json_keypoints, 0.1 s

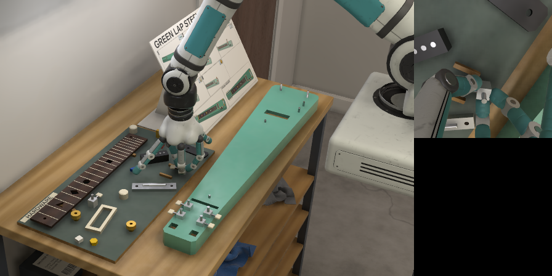R 552 48 33, -2 -5 -100, -89 45 0, 15, tips 0 -16 146, 109 -36 133, 9 12 146, -9 12 146, -110 -36 132. Base. Camera -56 1243 976, 35 -77 -54, -90 -44 4
{"arm": {"points": [555.2, 53.6, 153.1, 567.8, 39.9, 33.3, 536.7, 55.7, 33.3], "thumb": [0.0, -15.8, 146.2], "index": [109.0, -35.6, 132.8], "middle": [9.3, 12.1, 146.2], "ring": [-9.3, 12.1, 146.3], "little": [-110.3, -36.0, 131.6]}, "base": [0.0, 0.0, 0.000]}

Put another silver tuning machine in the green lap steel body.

{"arm": {"points": [554.1, 56.3, 173.1, 560.1, 46.0, 53.3, 542.1, 55.1, 53.3], "thumb": [0.0, -9.8, 143.2], "index": [101.9, -33.6, 137.8], "middle": [5.6, 8.6, 143.4], "ring": [-6.3, 8.1, 144.3], "little": [-102.3, -33.0, 137.5]}}
